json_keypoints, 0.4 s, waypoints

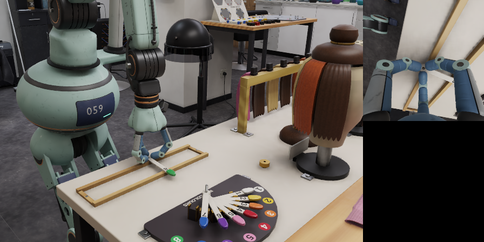R 369 -69 10, 0 0 -100, 97 -23 -1, 11, tips 0 -13 132, 12 5 133, -13 6 133. Base. Camera 995 -644 448, -62 70 -36, 75 67 1
{"arm": {"points": [369.1, -69.4, 130.1, 353.4, -65.3, 10.2, 383.8, -72.4, 10.0], "thumb": [0.0, -13.0, 131.7], "index": [11.8, 5.5, 132.7], "middle": [-13.3, 6.5, 132.7]}, "base": [0.0, 0.0, 0.000]}

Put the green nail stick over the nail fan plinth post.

{"arm": {"points": [369.2, -69.3, 156.4, 359.0, -66.5, 36.5, 378.5, -71.0, 36.4], "thumb": [0.0, -12.1, 131.0], "index": [5.8, 5.0, 129.2], "middle": [-7.5, 4.0, 128.8]}}
